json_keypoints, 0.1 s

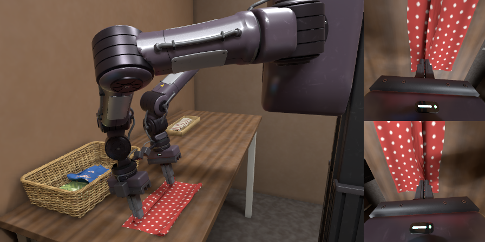R 433 10 25, -23 0 -97, 97 -1 -23, 2. L 440 213 24, -22 0 -97, -97 1 22, 2. Base. Camera 66 754 489, 37 -88 -29, -92 -38 -3
{"right": {"points": [460.5, 9.8, 142.2, 422.7, 10.2, 27.8, 443.9, 10.0, 22.8]}, "left": {"points": [466.9, 212.9, 141.5, 429.5, 212.6, 26.9, 450.7, 212.5, 22.1]}, "base": [0.0, 0.0, 0.000]}

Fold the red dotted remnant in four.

{"right": {"points": [459.1, 9.4, 140.4, 422.6, 10.0, 25.5, 445.3, 9.7, 20.6]}, "left": {"points": [466.7, 212.7, 139.7, 430.3, 213.0, 24.8, 452.7, 212.8, 20.0]}, "base": [0.1, -0.1, 0.000]}
